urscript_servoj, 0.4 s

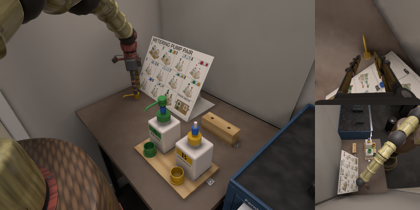R joints -53 72 17 39 0 52 81, 504 641 58, 0 0 -100, 46 89 0, 48. Torso joints 417. Base. Camera 193 -232 610, 36 72 -59, 87 -49 -8
servoj([-0.9331, 1.2507, 0.3028, 0.6725, 0.0057, 0.9104, 1.4125])
rq_move(163)
set_torso([0.417])
set_base([0.000, 0.000, 0.0000])

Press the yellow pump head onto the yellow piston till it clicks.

servoj([-0.9332, 1.3236, 0.2878, 0.6275, 0.0059, 0.8990, 1.4125])
rq_move(221)
set_base([0.000, 0.000, -0.0001])
